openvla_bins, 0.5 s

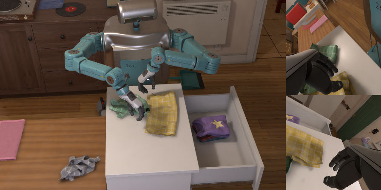R -34 98 1880, 2 76 65, 78 40 -49, 27, tips 15 26 125, 21 68 125, 4 68 125. L 35 -34 2092, 31 69 66, 93 -36 -5, 24, tips 15 -27 124, 21 -66 126, 4 -66 125. Base. Camera 1600, -2 -76 -65

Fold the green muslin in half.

93 108 156 129 150 148 76 128 128 128 128 128 128 128 128 128 135 108 114 120 94 130 65 128 128 128 128 128 128 128 128 128 128 128 128
